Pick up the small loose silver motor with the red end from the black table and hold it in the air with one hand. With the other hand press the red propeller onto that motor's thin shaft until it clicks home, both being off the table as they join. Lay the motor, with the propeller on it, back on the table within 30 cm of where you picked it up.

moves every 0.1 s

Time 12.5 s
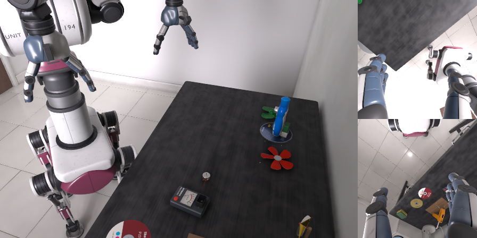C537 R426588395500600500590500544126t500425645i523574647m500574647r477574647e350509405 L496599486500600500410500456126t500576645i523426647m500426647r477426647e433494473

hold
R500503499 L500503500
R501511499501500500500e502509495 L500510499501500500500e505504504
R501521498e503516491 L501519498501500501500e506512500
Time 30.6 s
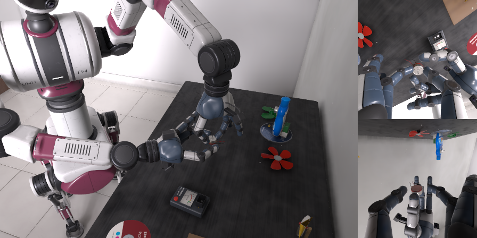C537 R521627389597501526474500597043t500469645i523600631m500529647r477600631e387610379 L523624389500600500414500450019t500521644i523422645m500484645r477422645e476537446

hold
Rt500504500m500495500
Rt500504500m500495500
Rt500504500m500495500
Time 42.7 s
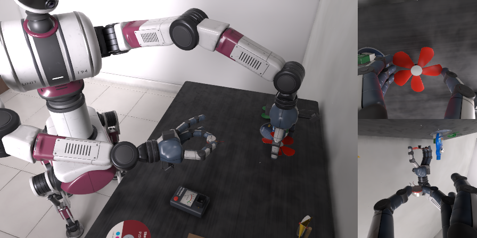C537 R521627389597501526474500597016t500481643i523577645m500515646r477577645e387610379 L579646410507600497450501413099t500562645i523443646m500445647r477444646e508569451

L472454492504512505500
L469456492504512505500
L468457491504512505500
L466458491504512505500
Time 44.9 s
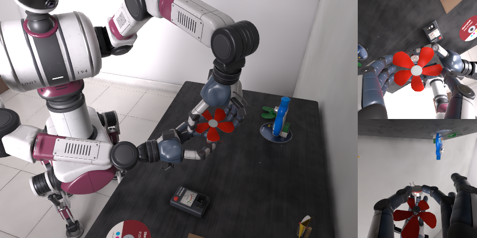C537 R521627389597501526474500597016t500481643i523577645m500515646r477577645e387610379 L522609386489598516410497457099t500562645i523443646m500445647r477444646e480546440

L502516504e503499503
L502518504e505500503
L501515502e502500503
L500511501
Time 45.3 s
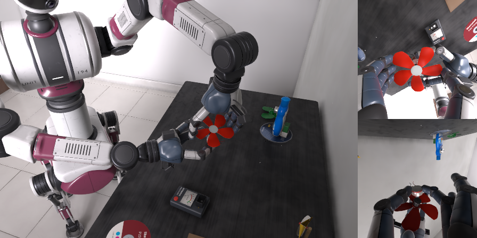C537 R521627389597501526474500597016t500481643i523577645m500515646r477577645e387610379 L523615387489598516410497457099t500562645i523443646m500445647r477444646e481546441

L499506500
L500503500
hold
hold
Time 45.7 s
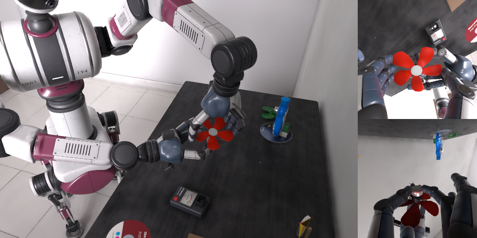C537 R521627389597501526474500597016t500481643i523577645m500515646r477577645e387610379 L523617388489598516410497457099t500562645i523443646m500445647r477444646e481546440

hold
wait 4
L500501500
hold
hold
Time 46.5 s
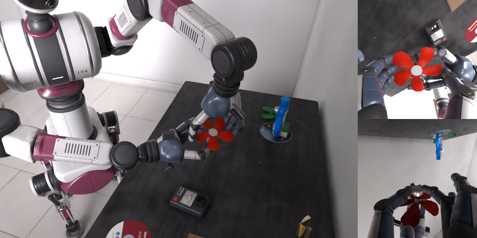C537 R521627389597501526474500597016t500481643i523577645m500515646r477577645e387610379 L523617388489598516410497457099t500562645i523443646m500445647r477444646e481546440

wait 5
L499499500
hold
L499499499
hold
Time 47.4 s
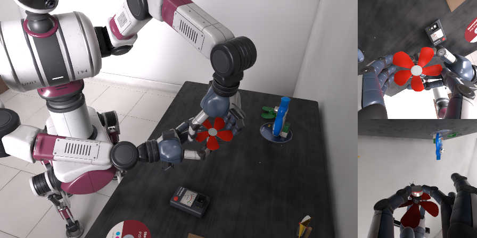C537 R521627389597501526474500597016t500481643i523577645m500515646r477577645e387610379 L522617387489598516410497457099t500562645i523443646m500445647r477444646e481546440

hold
hold
Li500503501r500504501
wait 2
L500501501
L501501501
hold
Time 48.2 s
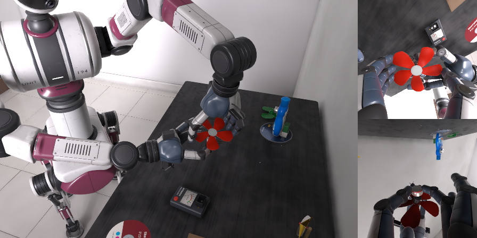C537 R521627389597501526474500597016t500481643i523577645m500515646r477577645e387610379 L522617388489598516410497457099t500562645i523443646m500445647r477444646e481546440

hold
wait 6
L500501500
hold
hold
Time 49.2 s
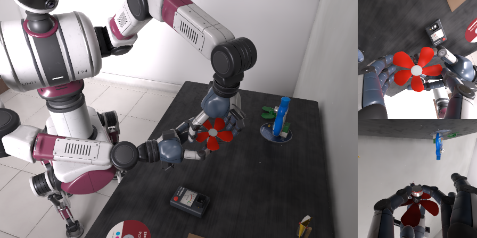C537 R521627389597501526474500597016t500481643i523577645m500515646r477577645e387610379 L522618388489598516410497457099t500562645i523443646m500445647r477444646e481546440

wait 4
Rm500445446
hold
hold
L499500502495500498500
L499500503490500496500
L498499504487500494500
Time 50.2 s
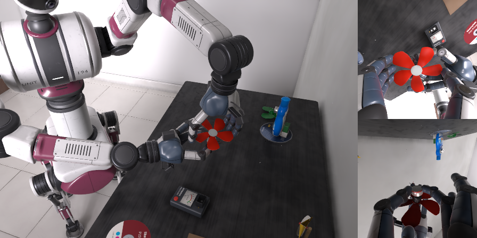C537 R521627389596501526474500596016t500481643i523577645m500515646r477577645e387610379 L522618388492599509410496457099t500562645i523443646m500445647r477444646e479541444

L498500504487500494500
L498501503488500495500
L499501503489500496500e482484508
L498502503492500497500e469491493
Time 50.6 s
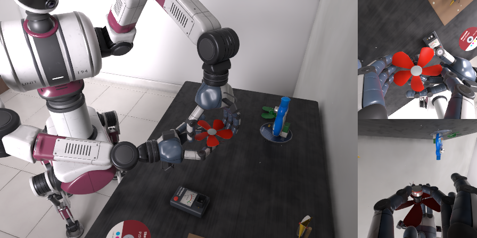C537 R521627389597501526474500597016t500481643i523577645m500515646r477577645e387610379 L522618389499600493409496458098t500561645i523444647m500445647r477444646e474532451

L499501501493500497500e465497485
L501500500
L501499501499499499500e491501495
Le497501497
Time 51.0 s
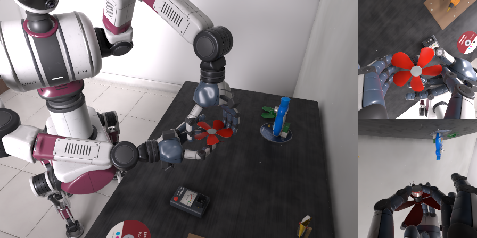C537 R521627389596501526474500597016t500481643i523577645m500515646r477577645e387610379 L522618389502599485409495458098t500561645i523444647m500446647r477445647e465531447

L500500499
hold
hold
L500500500
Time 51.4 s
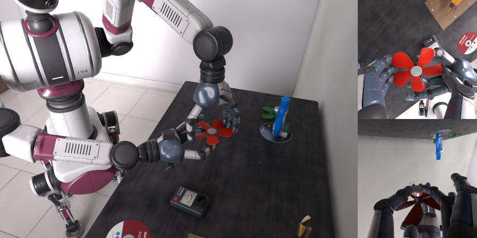C537 R521627389597501526474500597016t500481643i523577645m500515646r477577645e387610380 L522618389503599485410496457098t500561645i523445647m500446647r477445647e464531446

hold
Lt500498500i500501500r500502500
Lt500499500r500501500
Lt500501500i500499500m500499500r500499500
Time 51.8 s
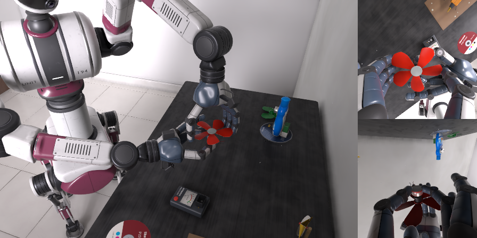C537 R521627389597501526474500597016t500481643i523577645m500515646r477577645e387610379 L522618389503599485410496457099t500562645i523445647m500446647r477445647e464531446

Lt500502500i500497500m500498500r500498500
Lr500498500
Lm500498500
hold
